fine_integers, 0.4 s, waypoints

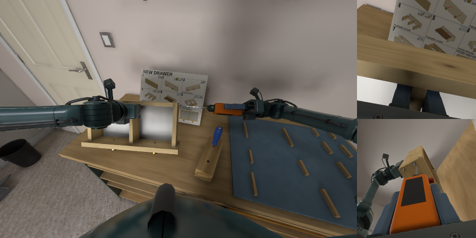R 495 -233 247, 14 99 1, 64 -8 -76, 42. L 532 138 240, 82 -16 -55, -18 -98 1, 14. Base. Head -5 42. Camera 114 -7 549, 74 -7 -67, -9 -100 0
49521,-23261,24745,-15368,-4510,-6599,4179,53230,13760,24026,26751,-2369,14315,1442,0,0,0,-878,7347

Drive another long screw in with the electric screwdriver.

49241,-22216,26115,-15763,-4706,-6705,3216,53033,13769,24313,26816,-2371,14208,42,-2,0,0,-900,7349
